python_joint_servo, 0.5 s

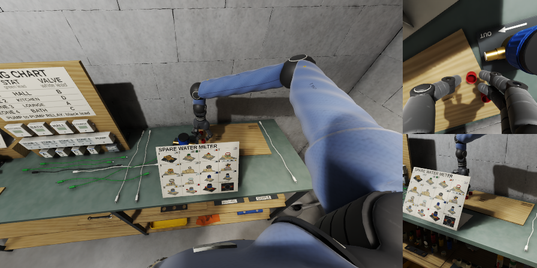R joints 89 34 -110 94 -73 -6 102, 787 -223 81, 2 -8 -100, 68 74 -5, 36, tips 0 -30 177, 15 29 178, -15 29 179. Torso joints 829. Base. Head -16 46. Camera 136 -29 826, 66 -19 -72, -28 -96 0
arm.servo_j([1.556, 0.598, -1.926, 1.642, -1.270, -0.098, 1.786])
arm.gripper.move(0.036)
arm.move_thumb(0.000, -0.030, 0.177)
arm.move_index(0.015, 0.029, 0.178)
arm.move_middle(-0.015, 0.029, 0.179)
torso.move(0.829)
base.move(0.000, 0.000, 0.000)
head.move(-0.279, 0.803)

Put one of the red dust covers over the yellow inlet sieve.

arm.servo_j([1.539, 0.579, -1.927, 1.598, -1.275, -0.103, 2.217])
head.move(-0.277, 0.803)
